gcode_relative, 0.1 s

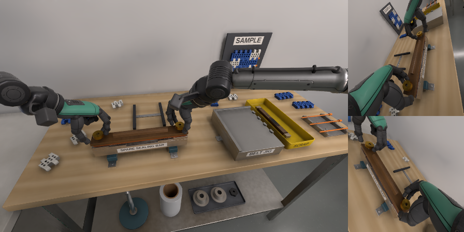R 513 -118 949, -1 -1 -100, 89 45 -2, 38, tips 15 20 124, 24 73 125, 6 73 125, -10 40 66, -22 40 59. L 516 135 947, 0 -1 -100, -62 78 -1, 39, tips 15 -20 124, 23 -74 126, 6 -74 125, -10 -40 66, -21 -40 59. Base. Head -12 31. Camera 148 -18 1295, 76 -17 -63, -20 -98 3

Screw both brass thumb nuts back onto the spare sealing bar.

T1 G91 G1 X0.0 Y0.0 Z0.0 A-0.1 B-0.1 C8.8 S38.6
T1 M100 (little) 0.9 -1.0 0.6
T2 G91 G1 X-0.1 Y-0.5 Z-0.4 A0.0 B0.0 C8.4 S38.7
